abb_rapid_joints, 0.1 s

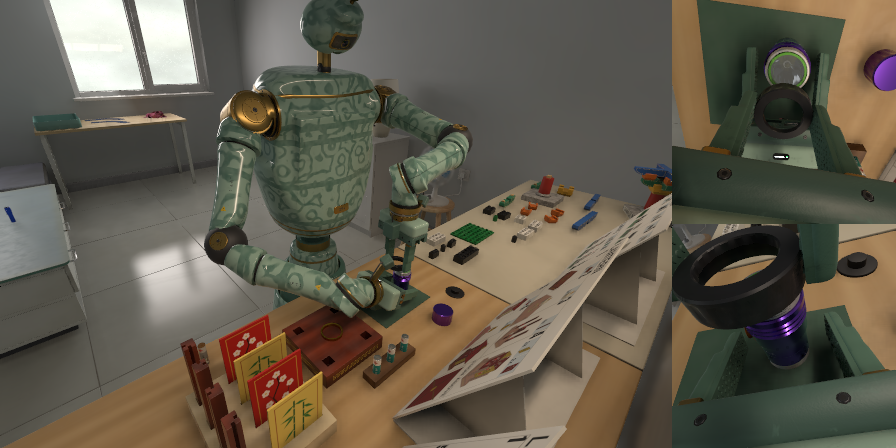R joints 33 32 -49 83 -87 65 -105, 434 -47 26, -4 93 -37, 100 4 -1, 70. L joints 85 0 -92 83 -134 104 134, 434 -68 111, -1 -1 -100, 99 -11 -1, 48. Torso joints 317. Base. Camera 824 -609 533, -67 59 -45, 66 76 1
T_ROB_R: MoveAbsJ [33.2,32.2,-49.4,83.3,-86.5,64.8,-104.8], vmax, fine, tool0;
T_ROB_R: g_MoveTo 69.8;
T_ROB_L: MoveAbsJ [84.9,0.4,-92.3,82.7,-134.2,103.5,134.0], vmax, fine, tool0;
T_ROB_L: g_MoveTo 48.0;
Set_torso [317.3];
Set_base [0.0,0.0,0.0];

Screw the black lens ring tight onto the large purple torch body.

T_ROB_R: MoveAbsJ [33.2,32.2,-49.5,83.4,-86.5,64.8,-104.7], vmax, fine, tool0;
T_ROB_R: g_MoveTo 29.8;
T_ROB_L: g_MoveTo 38.3;
